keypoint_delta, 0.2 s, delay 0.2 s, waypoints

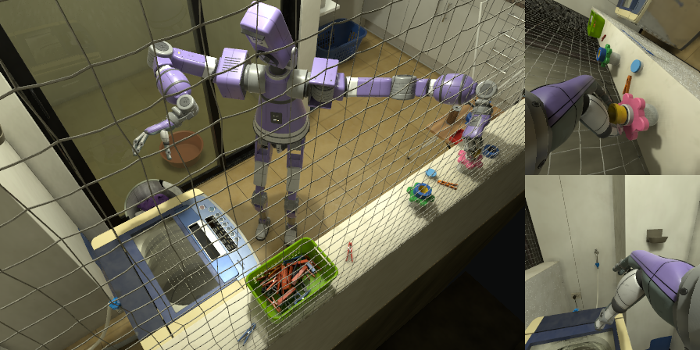R -422 1011 890, -17 68 -72, -91 -39 -15, 96, tips 15 -12 123, 21 106 124, 4 106 125, -13 107 122. L 773 1064 929, 36 84 -42, 76 0 64, 24, tips 15 -20 124, 15 -72 125, 6 -45 63, -10 -43 56. Base. Camera 2300, -2 79 62, 100 2 0

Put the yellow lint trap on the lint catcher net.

R500499501500501500500501500 L501510501487500488509500508t501485497i502513497m500500500r500500500 B500500500
